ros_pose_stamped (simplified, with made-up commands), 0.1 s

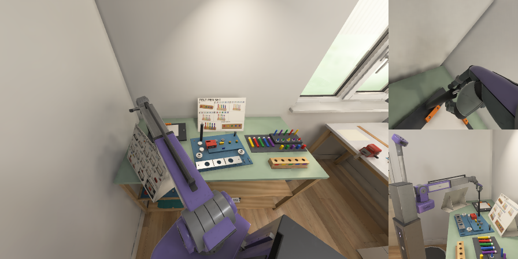R 852 -252 1014, 0 0 -100, 91 -41 0, 24, tips 12 28 122, 25 67 124, 5 65 123, -8 29 65, -17 31 56. Base. Head -49 44. Camera 11 108 1667, 48 -54 -69, -75 -66 0
pose: {position: {x: 0.8519, y: -0.2520, z: 1.0142}, orientation: {x: -0.839, y: -0.544, z: -0.001, w: 0.001}}
gripper: {position: 0.0238}
thumb: {thumb_x: 0.0124, thumb_y: 0.0275, thumb_z: 0.1217}
index: {index_x: 0.0246, index_y: 0.0674, index_z: 0.1235}
middle: {middle_x: 0.0050, middle_y: 0.0652, middle_z: 0.1229}
ring: {ring_x: -0.0079, ring_y: 0.0288, ring_z: 0.0654}
little: {little_x: -0.0170, little_y: 0.0311, little_z: 0.0563}
base: {forward: 0.0000, left: 0.0000, turn_left: 0.000}
head: {pan: -0.847, tilt: 0.759}

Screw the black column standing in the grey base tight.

pose: {position: {x: 0.8517, y: -0.2521, z: 1.0145}, orientation: {x: -0.839, y: -0.544, z: -0.001, w: 0.001}}
gripper: {position: 0.0382}
thumb: {thumb_x: 0.0140, thumb_y: 0.0215, thumb_z: 0.1217}
index: {index_x: 0.0235, index_y: 0.0746, index_z: 0.1224}
middle: {middle_x: 0.0055, middle_y: 0.0736, middle_z: 0.1229}
ring: {ring_x: -0.0088, ring_y: 0.0299, ring_z: 0.0739}
little: {little_x: -0.0171, little_y: 0.0310, little_z: 0.0647}
